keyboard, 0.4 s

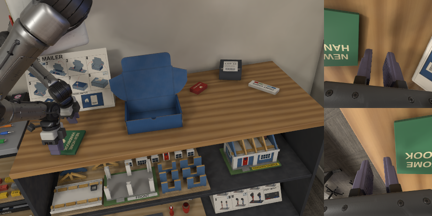R -498 766 848, -2 98 -19, 9 19 98, 22. L -481 765 1053, 2 98 19, 9 -20 98, 22. Base. Camera 824, -5 58 82, 100 9 0

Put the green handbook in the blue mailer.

R> a1 f10 w1 x22 L> a1 f10 s1 x22 B 0 0 0.1
